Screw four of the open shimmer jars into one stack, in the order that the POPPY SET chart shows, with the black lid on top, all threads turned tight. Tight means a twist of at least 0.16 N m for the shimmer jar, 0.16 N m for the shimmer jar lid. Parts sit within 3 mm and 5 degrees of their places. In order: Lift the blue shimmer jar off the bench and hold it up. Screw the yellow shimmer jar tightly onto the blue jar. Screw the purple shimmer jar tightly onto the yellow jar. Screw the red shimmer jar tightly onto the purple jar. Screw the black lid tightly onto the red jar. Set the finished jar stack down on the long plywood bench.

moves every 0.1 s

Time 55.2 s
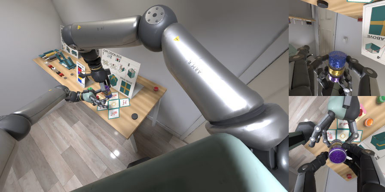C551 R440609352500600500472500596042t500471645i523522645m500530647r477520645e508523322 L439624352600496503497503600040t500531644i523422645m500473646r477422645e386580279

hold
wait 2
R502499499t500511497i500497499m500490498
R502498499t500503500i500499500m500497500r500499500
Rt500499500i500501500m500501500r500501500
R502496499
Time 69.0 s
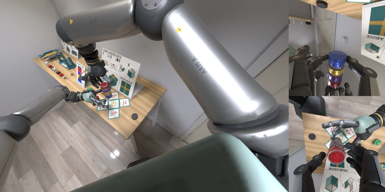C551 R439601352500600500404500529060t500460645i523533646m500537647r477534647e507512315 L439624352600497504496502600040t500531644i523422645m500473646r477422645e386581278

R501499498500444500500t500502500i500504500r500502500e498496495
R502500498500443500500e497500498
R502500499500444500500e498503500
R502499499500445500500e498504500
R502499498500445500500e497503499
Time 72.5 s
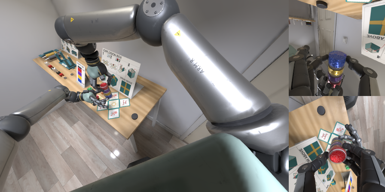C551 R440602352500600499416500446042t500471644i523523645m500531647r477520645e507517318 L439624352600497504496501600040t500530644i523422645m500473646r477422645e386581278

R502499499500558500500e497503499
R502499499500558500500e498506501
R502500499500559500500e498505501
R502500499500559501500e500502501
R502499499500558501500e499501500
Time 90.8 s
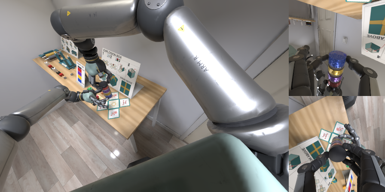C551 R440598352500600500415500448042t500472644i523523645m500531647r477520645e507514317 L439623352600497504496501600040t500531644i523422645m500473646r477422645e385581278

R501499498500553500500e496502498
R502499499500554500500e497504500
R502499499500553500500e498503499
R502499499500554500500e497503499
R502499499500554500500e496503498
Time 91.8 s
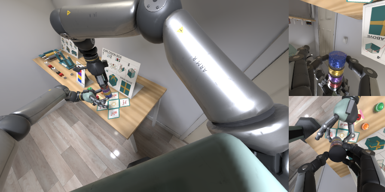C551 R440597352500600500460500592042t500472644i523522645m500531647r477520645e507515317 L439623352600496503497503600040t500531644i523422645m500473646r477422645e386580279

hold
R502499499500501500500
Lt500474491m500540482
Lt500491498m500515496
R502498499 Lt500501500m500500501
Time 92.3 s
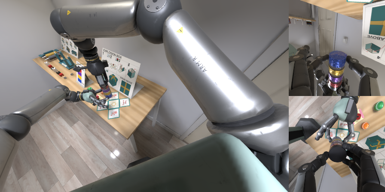C551 R440597352500600500461500592042t500472645i523522645m500531647r477520645e507516317 L439623352600496503497503600041t500533644i523422645m500473646r477422645e386580279

L501499499m500499500
R502496499
R503489498 L500499498t500499500m500499500
R508485498t500510497i500498500m500487498r500499499 L500499498t500502500m500498500
R529497499t500508498i500499500m500488498r500500499e530491514 L498499498t500507500i500492496m500492500r500492496
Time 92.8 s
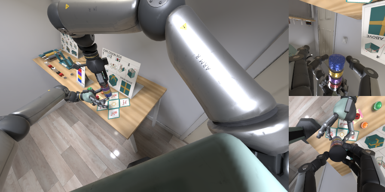C551 R442594352500600500462500592042t500472645i523523646m500532647r477520645e509514317 L438623352600496504496502600047t500534645i523422645m500470647r477422645e386580278

R552514499500501500500t500509498i500498500m500487498e554496529 L496499498t500512500i500486492m500487499r500484491
R562527501t500511497i500497499m500486497r500498499e561505532 L494498499t500512500i500483489m500487500r500483490
R560533502500501501500t500512497i500495499m500485497e555512526 L493499499t500512500i500487491m500488500r500485490
R556535501500502500500e550516521 L490499498t500509500i500489492m500492500r500490492
R555535500i500496499e547517516 L488499497t500505500i500492494r500493494
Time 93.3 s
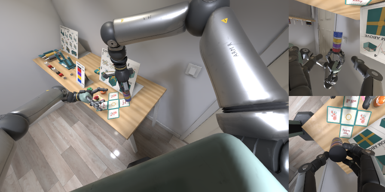C551 R472610352500600500464500593042t500472645i523523646m500531647r477520644e539516331 L432624352600497504496502600078t500549645i523402633m500453647r477401632e385579278

R554535501500501500500e546517512 L490498498t500502500
R555536502500501500500e544518509 L493499498i500497497r500497498
R548533502e536519507 L498499498
R538531501500501500500e527518505
R523526500e515516504 Li500499499
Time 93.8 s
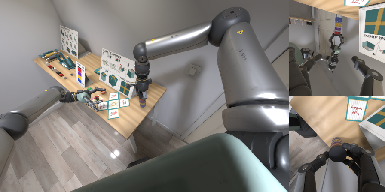C551 R497629353500600500466500594042t500472645i523523646m500531647r477520644e561525335 L429624352600497504496502600080t500550645i523398629m500452646r477397629e385578279

R510519499500500501500e505512503
R502511499
R500507499
R500505499
R500504499
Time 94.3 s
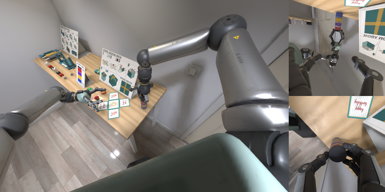C551 R498635353499600500465499594042t500472645i523523646m500531647r477520644e564530336 L430624352600497504496502600080t500550645i523398629m500452646r477397629e385578279

R500502499
R501501499
hold
hold
R500501499
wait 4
L500499499
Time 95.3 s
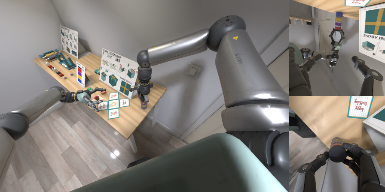C551 R498636354499600500465499594042t500472645i523523646m500531647r477520644e563530337 L430624352600497504496502600080t500550645i523398629m500452646r477397629e385579279

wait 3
Rt500506499i500498500m500493499r500499500
Rt500501500i500499500m500499500r500499500
R500500498t500499500i500501500m500501500r500501500
R500499498
R501498499t500499500i500502500m500501500r500502500
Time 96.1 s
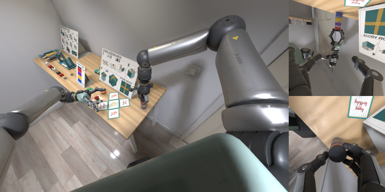C551 R498636354499600500465499594045t500470645i523524646m500533647r477521644e563530337 L429624352600497504496502600080t500550645i523398629m500452646r477397629e385579279

R501495499t500499500m500501500r500502500
R501487499t500495500i500506500m500505500r500507500
R500479499t500491499i500511500m500507499r500513501
R500475498t500488500i500514501m500510500r500516502
R501473498t500488500i500514501m500511500r500516502e501485495
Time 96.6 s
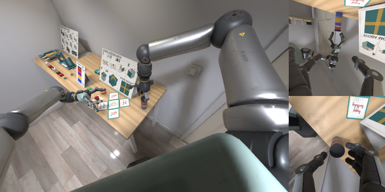C551 R498628353499600500465499594059t500463645i523534646m500539647r477533646e565526335 L429624352600497504496502600080t500550645i523398629m500452646r477397629e385578279

R501473499t500488500i500513500m500511500r500514501e500484494
R501476500t500491500i500510500r500510500
R500481499
R500486499m500501500r500503500
R501492499m500499500
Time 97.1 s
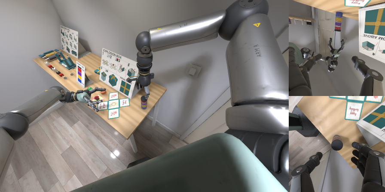C551 R498617353499600500465499594081t500451645i523547647m500550647r477547647e566519333 L429624352600497504496502600080t500550645i523398629m500452646r477397629e385578279

Rm500498500r500501500
hold
hold
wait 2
R499500499
hold
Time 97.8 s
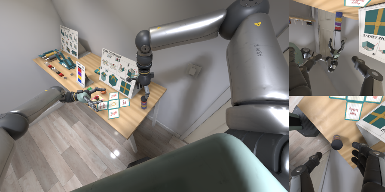C551 R497616354499600500465499594080t500451645i523548647m500548647r477548647e566519333 L429624352600497504496502600080t500550645i523398629m500452646r477397629e385578279

hold
hold
hold
hold
hold
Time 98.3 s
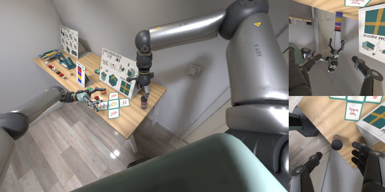C551 R497616354499600500465499594080t500451645i523548647m500548647r477548647e566519333 L429624352600497504496502600080t500550645i523398629m500452646r477397629e385578279

hold
hold
hold
hold
hold
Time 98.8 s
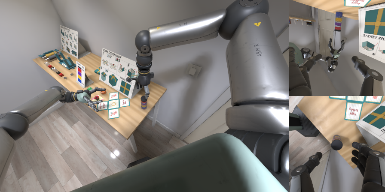C551 R497616354499600500465499594080t500451645i523548647m500548647r477548647e566519333 L429624352600497504496502600080t500550645i523398629m500452646r477397629e385578279

done
